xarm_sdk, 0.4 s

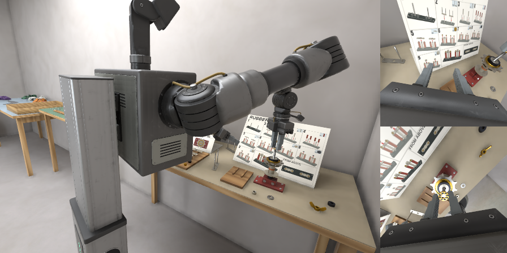R 577 -243 196, 0 0 -100, -43 -90 0, 24. L 574 -23 160, 76 -42 -49, -48 -88 0, 50. Base. Camera -235 -571 488, 64 72 -27, 76 -65 5
right.set_servo_cartesian([577.4, -242.6, 196.2, 180.0, -0.1, -25.7])
right.set_gripper_position(185)
left.set_servo_cartesian([574.2, -23.4, 160.5, 179.9, -60.5, -28.5])
left.set_gripper_position(385)
base.move(0.0, 0.0, 0.0)

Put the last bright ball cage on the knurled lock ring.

right.set_servo_cartesian([577.2, -242.6, 189.5, 180.0, -0.2, -25.7])
right.set_gripper_position(98)
left.set_servo_cartesian([574.1, -23.6, 160.7, 180.0, -60.5, -28.6])
